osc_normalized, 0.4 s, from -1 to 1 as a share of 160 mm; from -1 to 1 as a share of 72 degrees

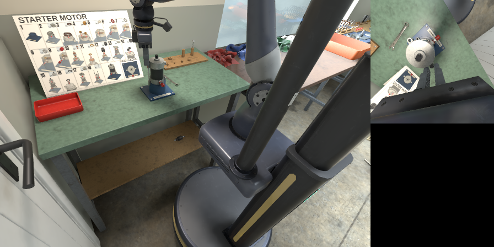R 448 258 1005, -1 -1 -100, -93 36 1, 14. Base. Camera -227 519 1353, 59 -43 -69, -51 -85 9

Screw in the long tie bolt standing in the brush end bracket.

[-0.036, -0.002, -0.001, 0.007, -0.002, 0.586, 0.57, 0.000, 0.000, 0.000]
